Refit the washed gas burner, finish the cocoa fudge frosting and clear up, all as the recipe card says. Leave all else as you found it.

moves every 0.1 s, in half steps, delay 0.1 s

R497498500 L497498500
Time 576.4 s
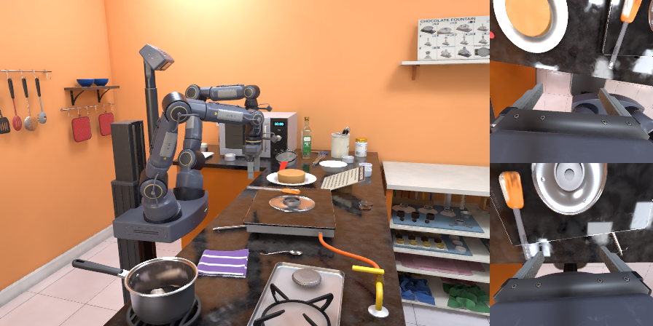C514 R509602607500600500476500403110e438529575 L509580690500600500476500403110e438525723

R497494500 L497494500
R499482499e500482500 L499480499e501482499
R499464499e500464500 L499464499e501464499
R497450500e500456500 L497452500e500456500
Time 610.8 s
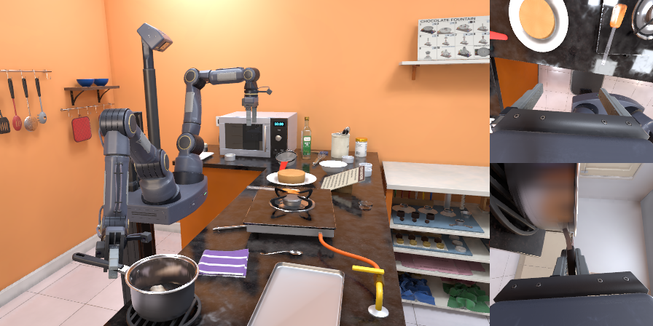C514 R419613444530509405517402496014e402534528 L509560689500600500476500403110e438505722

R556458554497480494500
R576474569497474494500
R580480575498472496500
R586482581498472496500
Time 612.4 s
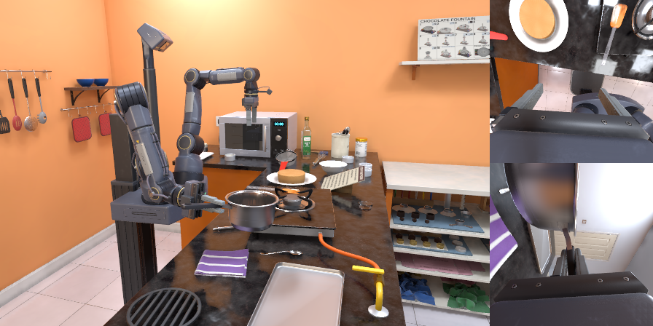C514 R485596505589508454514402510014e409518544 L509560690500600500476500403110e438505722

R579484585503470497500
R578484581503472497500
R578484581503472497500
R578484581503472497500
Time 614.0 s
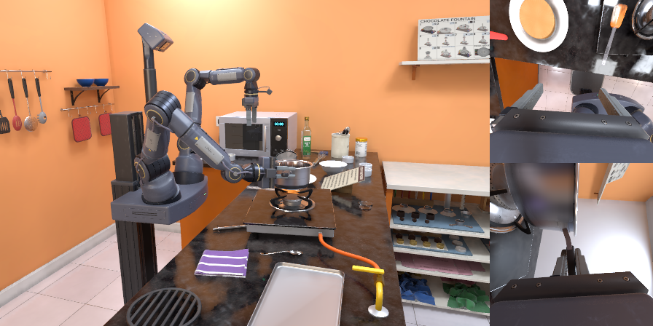C514 R544587565595509528504401516014e434526541 L509560690500600500476500403110e438505723

R497496500506500497500
R497496500
R497496500507500498500
hold
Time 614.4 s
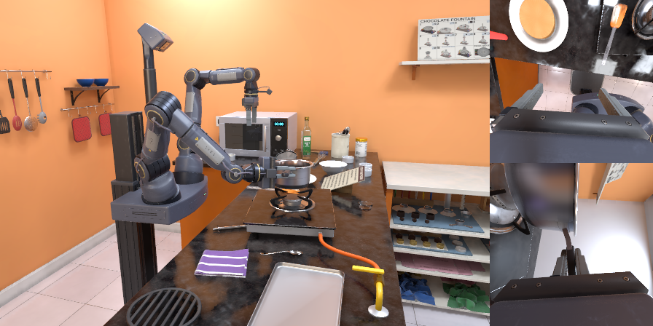C514 R544587565595508529503401516014e434527541 L509560690500600500476500403110e438505723

hold
R500506506
R502520510
R506536514
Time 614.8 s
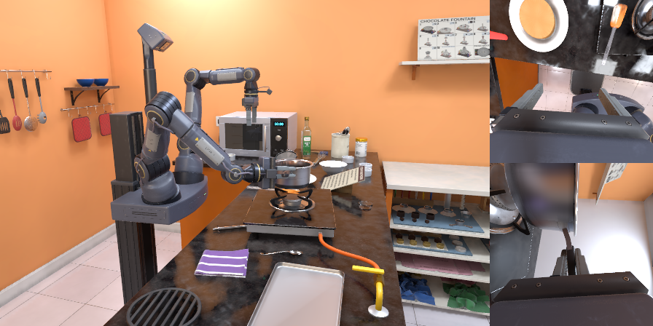C514 R544588566595507529503401515014e434527540 L509560690500600500476500403110e438505723

R508542512
R502536507
R497520500
hold
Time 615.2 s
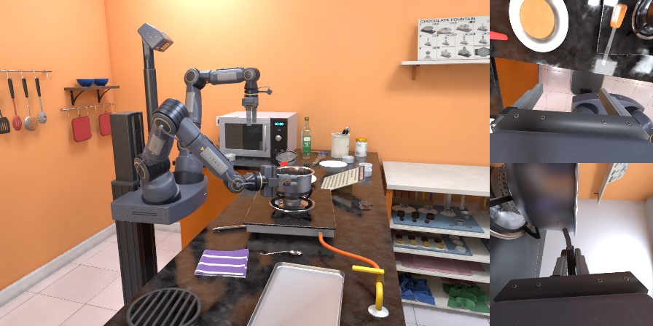C514 R546596568596507529503401514014e440533538 L509560690500600500476500403110e438505723

R497504500
hold
hold
R497504500494500500534 L499498501500500500488
hold
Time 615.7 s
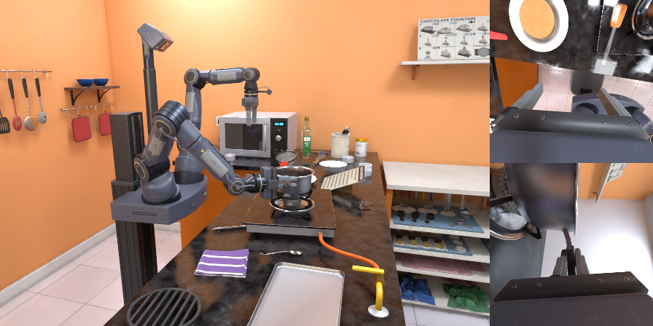C514 R546597567596506529503401512014e441534537 L509560690500600500476500403110e438505723

hold
hold
hold
hold
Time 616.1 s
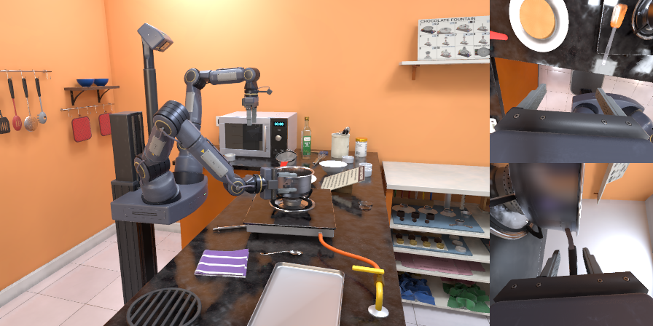C514 R546598567596507529503401514048e441534537 L509560690500600500476500403098e438505723

R490498499 L495502509501498499500
R476498494 L494508524503492497500
R454494488 L490518550505484494500
R435492482 L484530577508474491500
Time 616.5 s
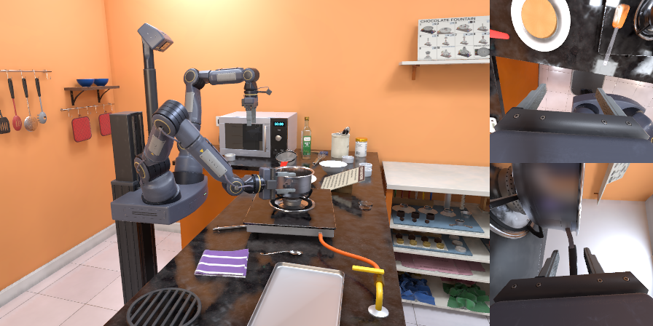C514 R544598567596507529503401515048e439533537 L509560692501600501478501402098e436505723

R433494482 L481536596511468488500
R445496486e460486496 L481538604512466487500
R467496492 L481538604512466487500
L481540604512464487500
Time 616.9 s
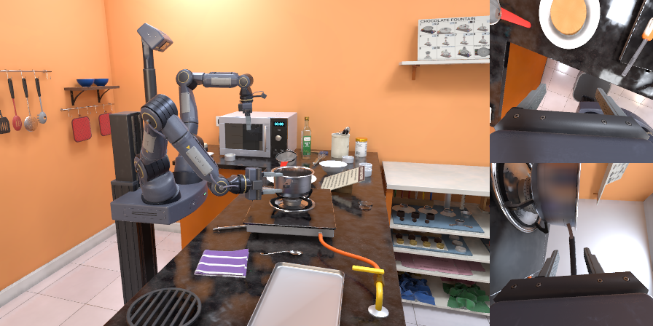C514 R531597563596507529503401515048e431529537 L505568710507599509500509400098e425507726

R497498500 L480538603514466488500
L478540607514464488500
L480538603512466487500
L480538606512464487500
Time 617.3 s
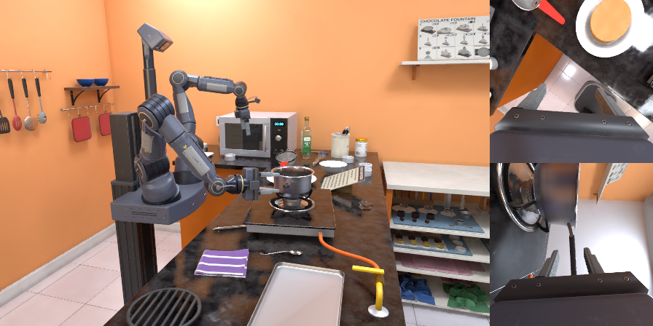C514 R530596562596507529503401515048e429528537 L502576733513597520527516405098e417507725

L478538604512464487500
L478538604514466488500
L478538604514466488500
L480536603512466487500
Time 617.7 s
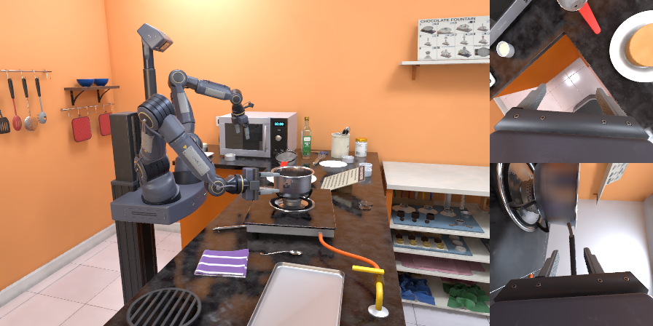C514 R530596562596507529503401515048e429528537 L497585755515593532552521417098e416507722

L478538604512466487500
L478538604512466489500
L477538606514464488500
L478538604512464487500
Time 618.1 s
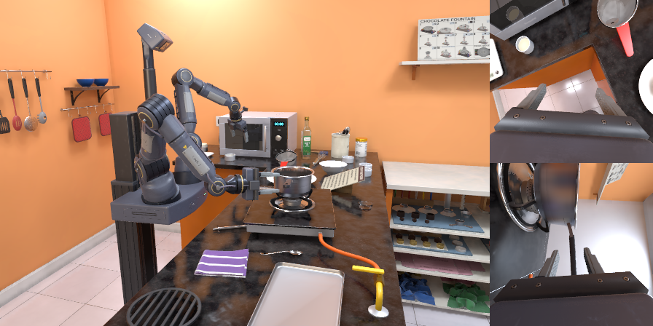C514 R530596563596507529503401515048e429528537 L493594777513589544573522435098e424505720

L477538603512466487500
L477538606514464488500
L478538604514464488500
L480538603512466487500
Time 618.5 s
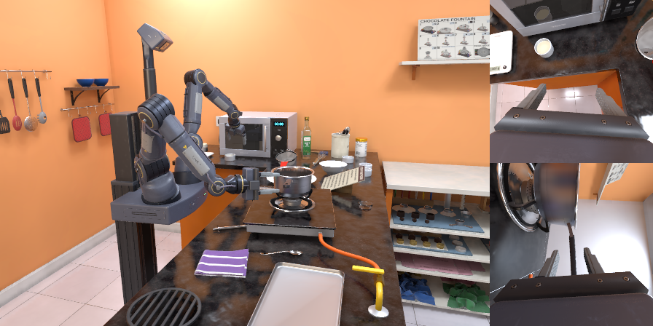C514 R530596563596507529503401515048e429528537 L488602799508584554589519458098e441506722

L477538606512466487500
L477536603512466487500
L477538603514464488500
L478540604514464488500
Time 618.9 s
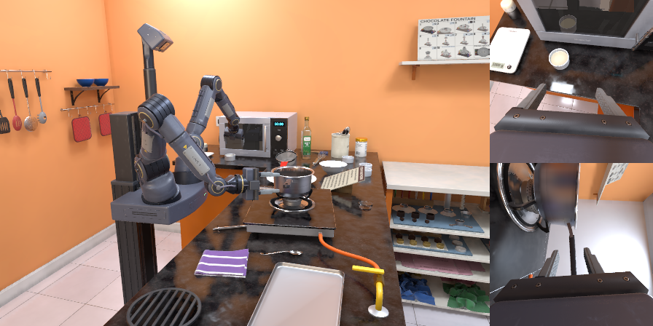C514 R530596563596507529503401515048e429528537 L483610821500578562598513483098e459513730

L480540603514466488500
L478538602512466487500
L483532584511472488500
L487524559508480491500
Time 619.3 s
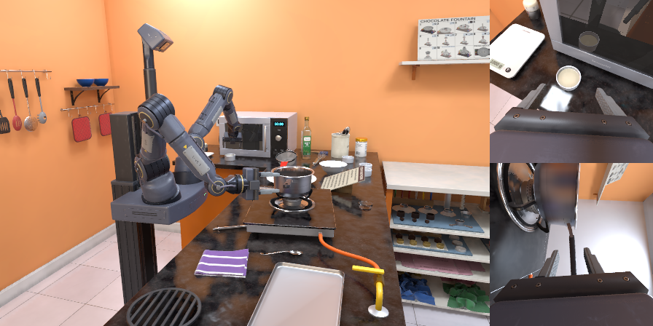C514 R530596563596507529503401515048e429528537 L478618843490573568599505510098e472528742

L495514533505488494500
hold
hold
L499498499
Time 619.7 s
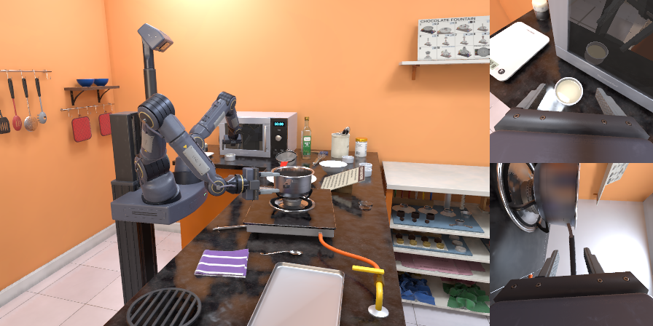C514 R530596563596507529503401515048e429528537 L477622852486571569598500520098e475536748

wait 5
R497500497
L497496497
hold
hold
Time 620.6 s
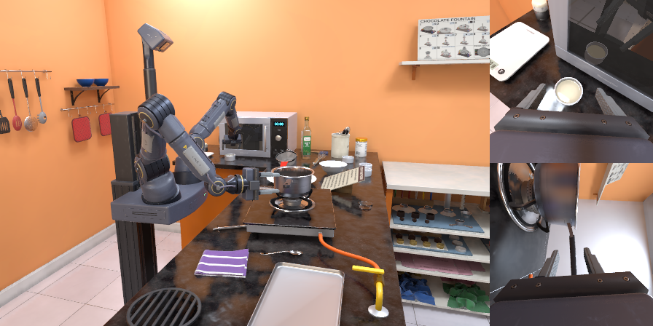C514 R530597563596507529503401515048e429528537 L477622852486571569598500520098e475536747

hold
L495512506
L492530512
L488552519500498500500
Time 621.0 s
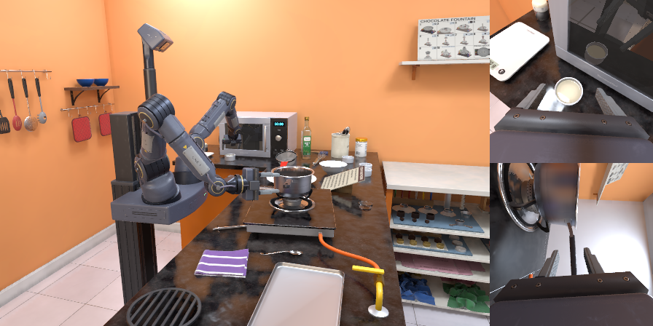C514 R530597562596507529503401515048e429528537 L476622852486571569598500520098e475536748

L488564525
L488562522
L490552518
L495536512
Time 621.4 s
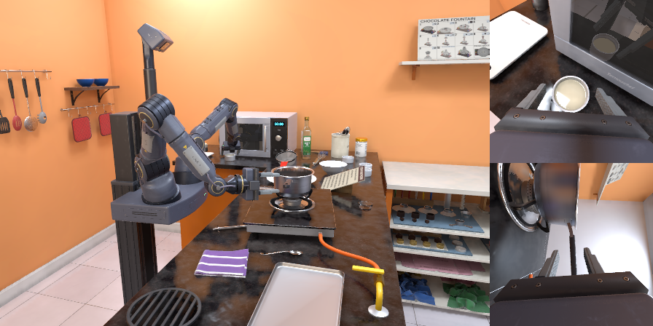C514 R530597563596507529503401515048e429528537 L474635857485571569598500521098e477546754

R497498497 L496528507
L497514503
L497504500
hold
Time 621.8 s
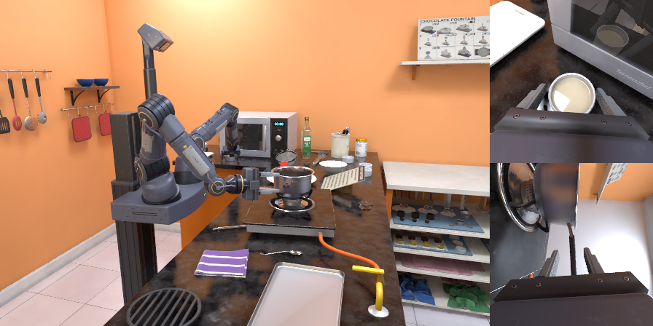C514 R530596562596507529503401515048e429528537 L474642859485571569598500521098e478552757

hold
L499498499500500500494
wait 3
L497498500500500500494
L497498500500500500494
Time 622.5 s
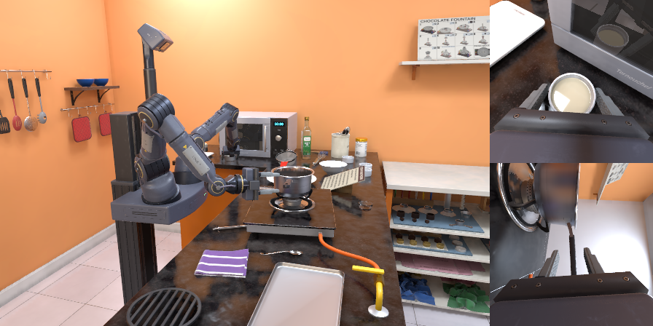C514 R530596562596507529503401515048e429528537 L474642859485571569598500521092e478552757

L499498499500500500494
L499498499500500500494
L499498499500500500494
L497498500500500500494
